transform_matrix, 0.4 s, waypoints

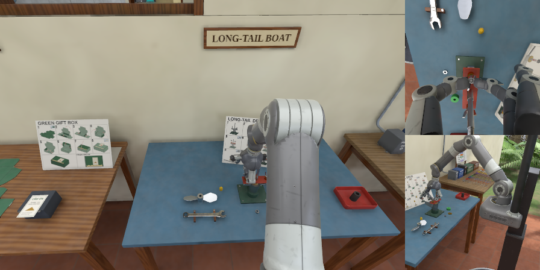R 650 -89 157, 4 2 -100, 100 1 4, 7, tips 0 -18 158, 30 98 175, 0 12 160, -30 98 175. Base. Camera 26 154 927, 78 -2 -63, -3 -100 0
matrix: -0.012 0.999 0.044 0.650 1.000 0.012 0.020 -0.089 0.019 0.044 -0.999 0.157; gripper: 0.007; thumb: 0.000 -0.018 0.158; index: 0.030 0.098 0.175; middle: 0.000 0.012 0.160; ring: -0.030 0.098 0.175
base: 0.000 0.000 0.000

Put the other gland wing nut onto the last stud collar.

matrix: -0.012 0.999 0.046 0.650 1.000 0.012 0.020 -0.089 0.019 0.046 -0.999 0.158; gripper: 0.014; thumb: 0.000 -0.022 0.158; index: 0.030 0.099 0.175; middle: 0.000 0.017 0.160; ring: -0.030 0.099 0.175
